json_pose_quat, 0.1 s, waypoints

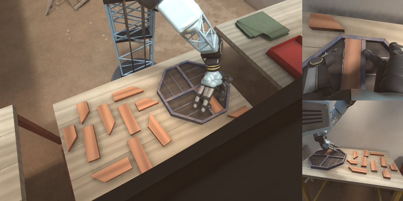R 670 326 851, 61 9 -79, 25 -96 9, 58, tips 0 -41 176, 30 110 169, 0 40 178, -30 110 169. Base. Camera 983 -105 1586, -47 12 -88, 22 97 1
{"arm": {"position": [0.670, 0.326, 0.851], "rotation": [0.001, -0.936, -0.136, -0.325], "gripper": 0.058, "thumb": [0.000, -0.041, 0.176], "index": [0.030, 0.110, 0.169], "middle": [0.000, 0.040, 0.178], "ring": [-0.030, 0.110, 0.169]}, "base": [0.000, 0.000, 0.000]}

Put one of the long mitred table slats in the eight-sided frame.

{"arm": {"position": [0.669, 0.321, 0.861], "gripper": 0.060, "thumb": [0.000, -0.043, 0.176], "index": [0.030, 0.124, 0.158], "middle": [0.000, 0.041, 0.178], "ring": [-0.030, 0.124, 0.158]}, "base": [0.000, 0.000, -0.001]}
